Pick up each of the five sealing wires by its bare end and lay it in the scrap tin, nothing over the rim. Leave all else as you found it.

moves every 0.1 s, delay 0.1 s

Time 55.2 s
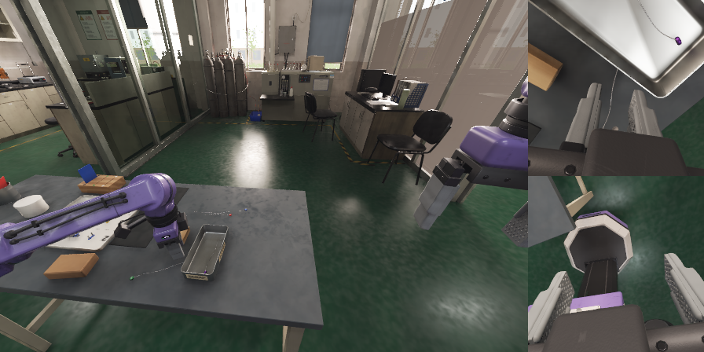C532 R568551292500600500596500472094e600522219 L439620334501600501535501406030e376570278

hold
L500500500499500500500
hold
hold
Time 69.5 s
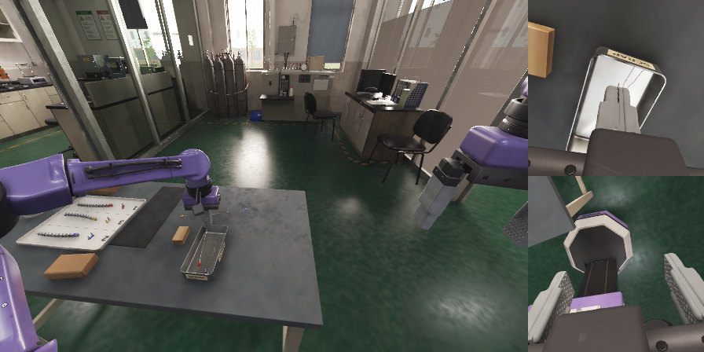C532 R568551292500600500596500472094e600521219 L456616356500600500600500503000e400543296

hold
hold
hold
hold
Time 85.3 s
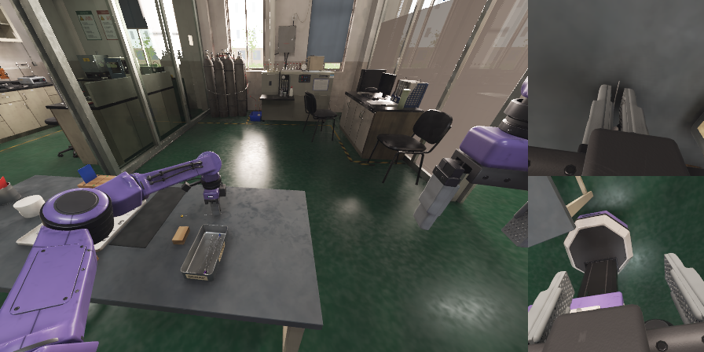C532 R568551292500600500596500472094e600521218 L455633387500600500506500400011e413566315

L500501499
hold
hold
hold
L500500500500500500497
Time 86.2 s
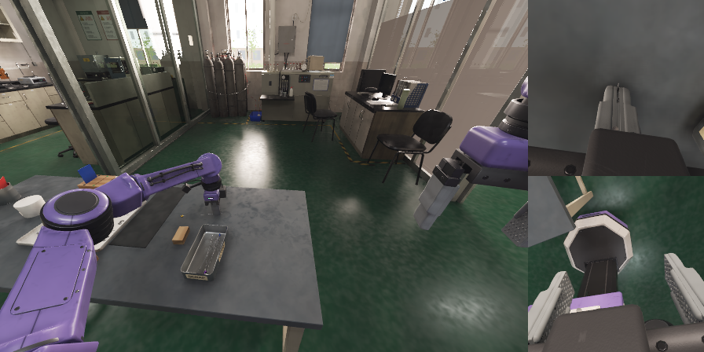C532 R568551292500600500596500472094e600521219 L455634387500600500506500400001e413567315

L500488499500499500500
L501476496500496500500
L502468490500490500500
L503467484500483500500
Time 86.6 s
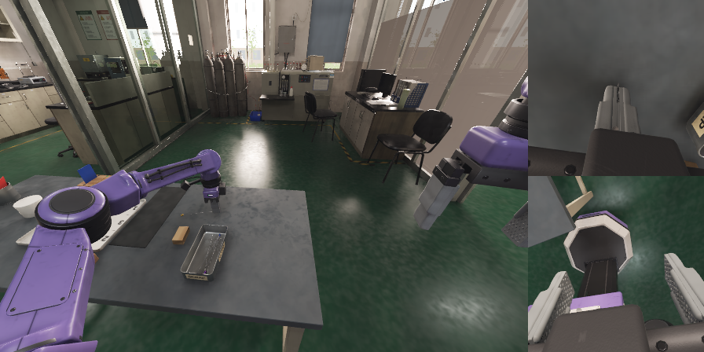C532 R568551292500600500596500472094e600521218 L455629386500600500509500400001e413565314

L504472480500479500500
L504479478500477500500e488486489
L505486478499476500500e489490490
L505490478499476500500
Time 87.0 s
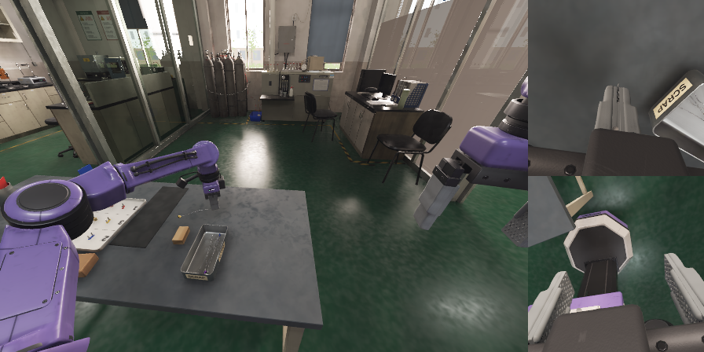C532 R568551292500600500596500472094e600521219 L456620379500600501533501406001e409558311

L505492478499476500500
L505493478500477500500
L505495478500477500500
L505496478499477500500
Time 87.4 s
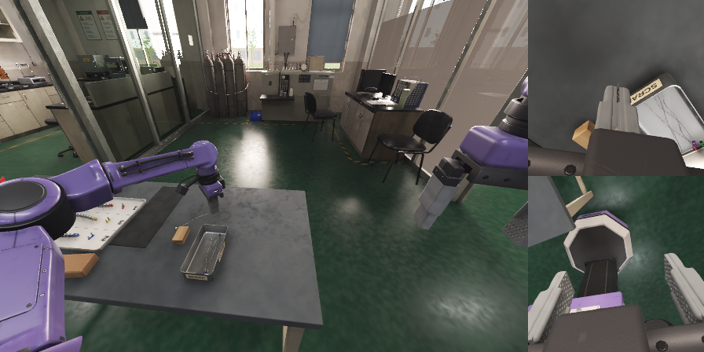C532 R568551292500600500596500472094e600521219 L458617371500600501559501419001e405555307

L505497478499477500500
L504497478499477500500e492494491
L505498477500476500500
L504499478500476500500
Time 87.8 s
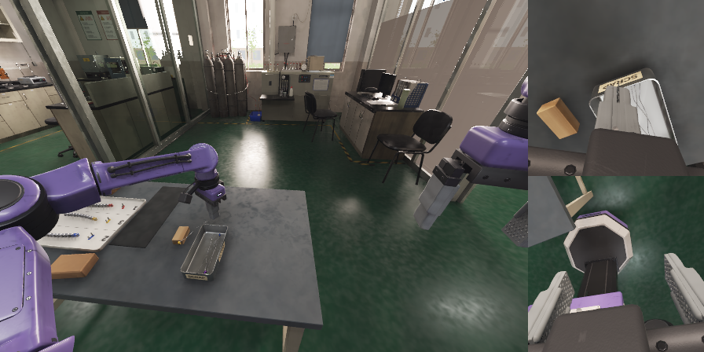C532 R568551292500600500596500472094e600521219 L459616364500600500579500439001e402551303

L505500478500476500500
L504500479499478500500
L503500485499485499500
hold
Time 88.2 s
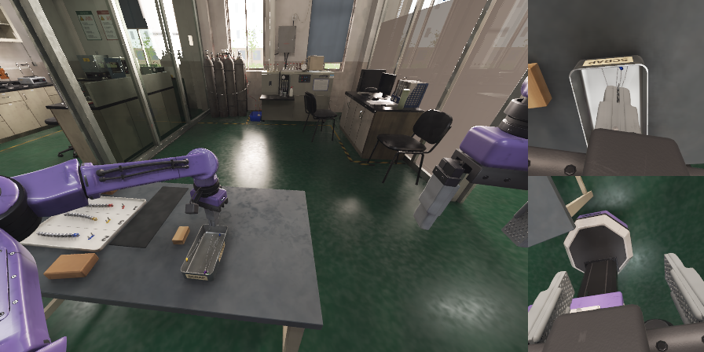C532 R568551292500600500596500472094e600521219 L461616356500600500593501464001e400549300

hold
L500500500
hold
hold
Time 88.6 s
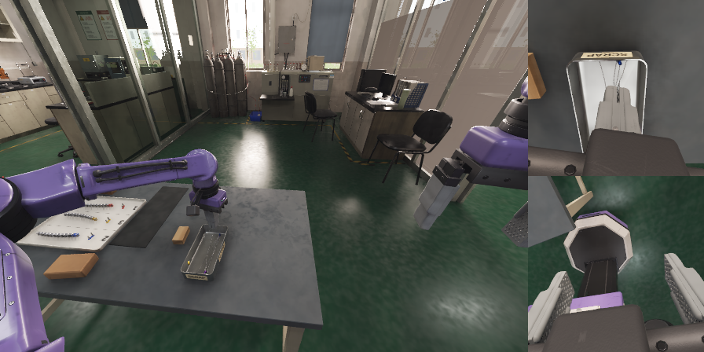C532 R568551292500600500596500472094e600521218 L461616355500600500595500467001e399548299

hold
hold
hold
hold
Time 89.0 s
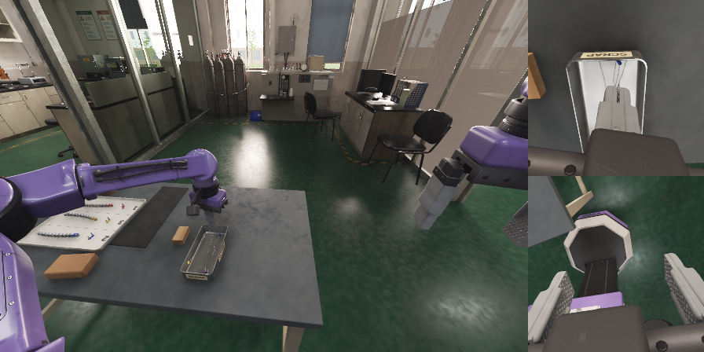C532 R568551292500600500596500472094e600521219 L461616355500600500594500467001e399548299

hold
hold
hold
L500510500500499501500
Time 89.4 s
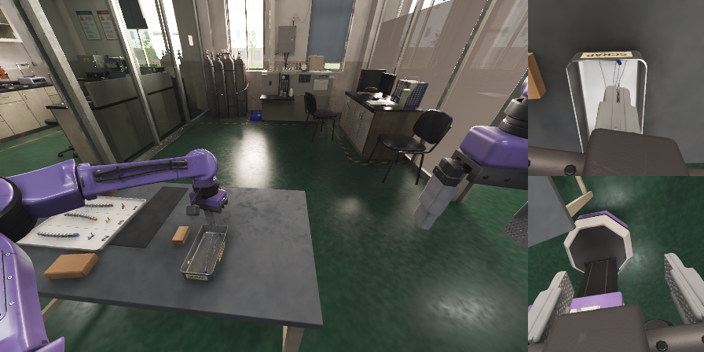C532 R568551292500600500596500472094e600521219 L461616355500600500594500467001e399548299

L500521500
L500530500e499511506
L500531500e498513506
L500528500
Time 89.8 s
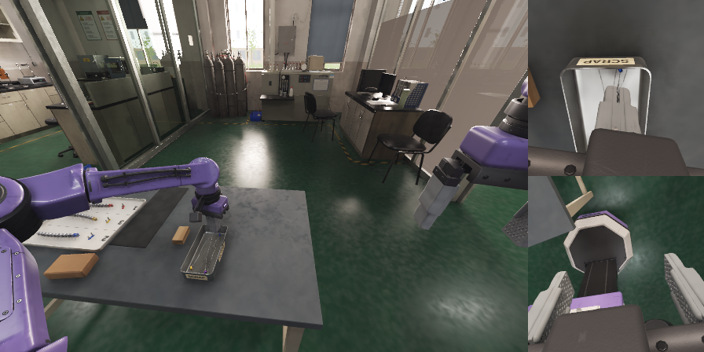C532 R568551292500600500596500472094e600521219 L461623355499600500595501468001e400550300

L500523499500500499513
L500514499
hold
hold
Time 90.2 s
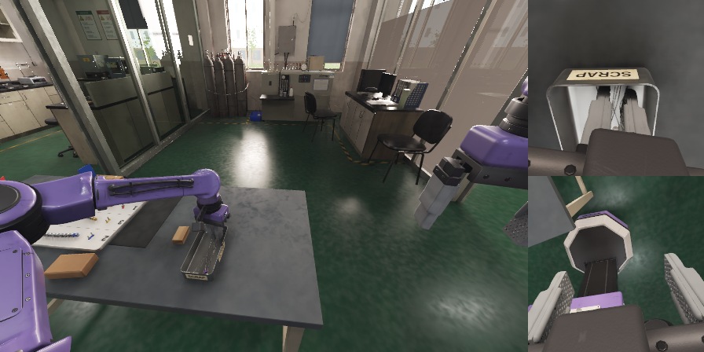C532 R568551292500600500596500472094e600521219 L461630355500600500595500468014e400553302

L500500500
hold
hold
hold
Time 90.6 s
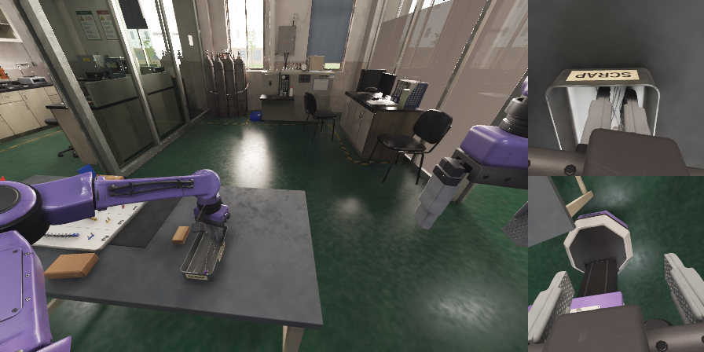C532 R568551292500600500596500472094e600521219 L461630355500600500595500468014e399553302

hold
L499486497
L498472493
L496459483e488489483
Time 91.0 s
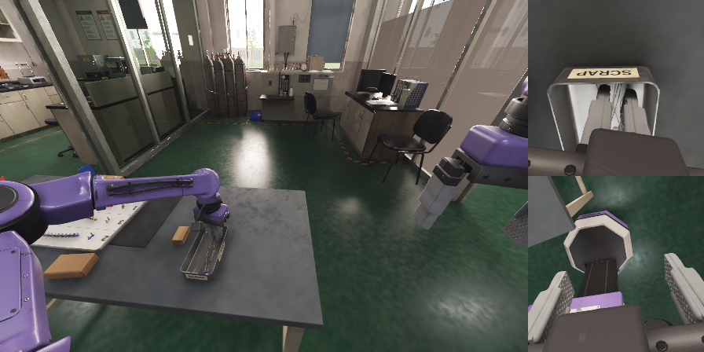C532 R568551292500600500596500472094e600521218 L461628354500600500595500468014e399553301

L493456474500500501540e482491478
L490456466500500501540
L488458462500500501540
L488463460500500500537e476503472
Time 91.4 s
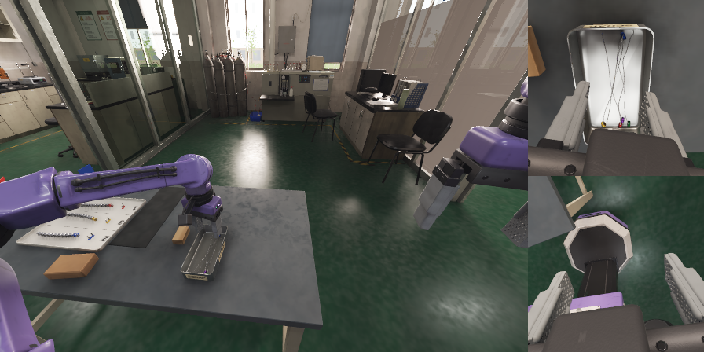C532 R568551292500600500596500472094e600522219 L458613346500600501595500468054e394550295

L489467460e477512477
L490472464e479519483
L490476468e484520489
L491481473e487518492
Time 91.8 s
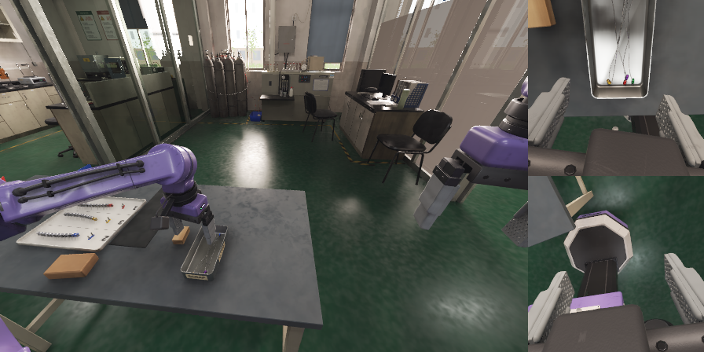C532 R568551292500600500596500472094e600521219 L454602332501600501595500468090e385553286

L493485478e491515495
L496491486
hold
hold
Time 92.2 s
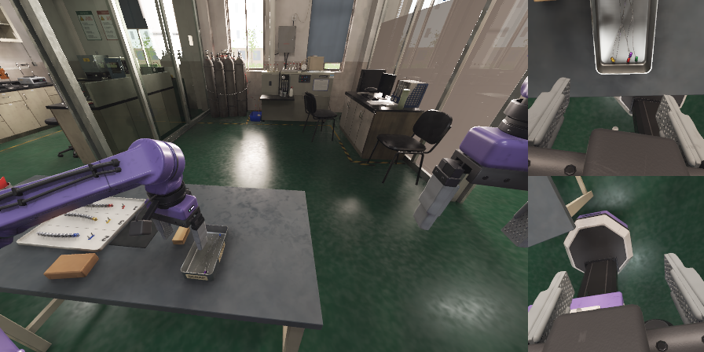C532 R568551292500600500596500472094e600521219 L452597325500600501595500468090e381559283

L500500500
hold
hold
hold
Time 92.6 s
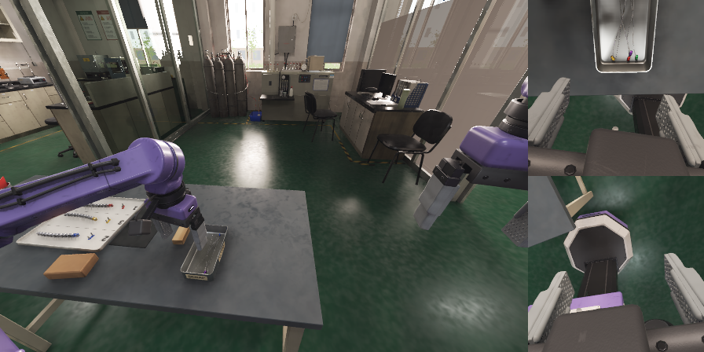C532 R568551292500600500596500472094e600521219 L452597325500600501595500468090e381559283

hold
hold
hold
hold
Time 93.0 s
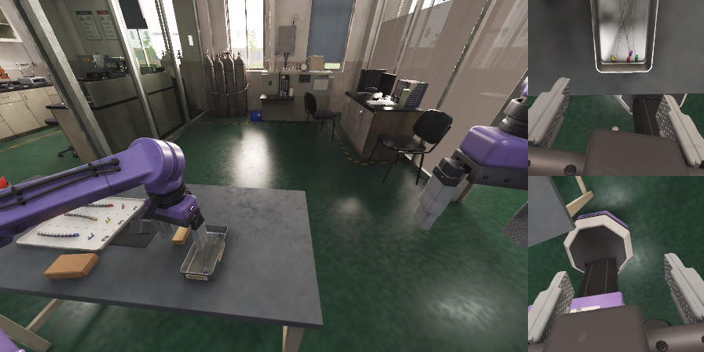C532 R568551292500600500596500472094e600521219 L452597325500600501595500468090e381559283

hold
hold
hold
hold
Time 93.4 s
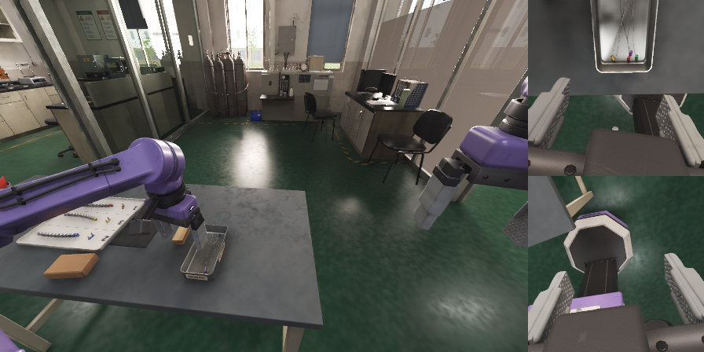C532 R568551292500600500596500472094e600521219 L452597325500600501595500468090e381559283

done
